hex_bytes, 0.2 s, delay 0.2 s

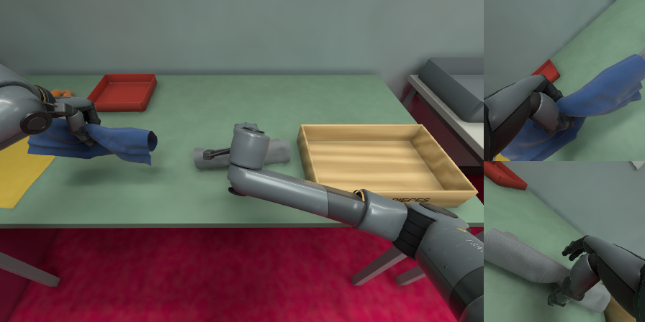R 0 481 467, 0 97 25, 1 -25 97, 84, tips 17 -3 123, 28 97 125, 6 97 124, -17 97 121. L -374 386 427, 0 100 -1, -4 -1 -100, 10, tips 16 -25 124, 24 -53 126, 6 -50 126, -13 -49 122. Base. Head 0 49. Camera 536, 0 75 66, 100 0 0

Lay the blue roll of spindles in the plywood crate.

75F7F073388A7FE8011F8800800800800800800800800800800800800800800800800800800FFF800800800800800800800800800800800800800800800800800
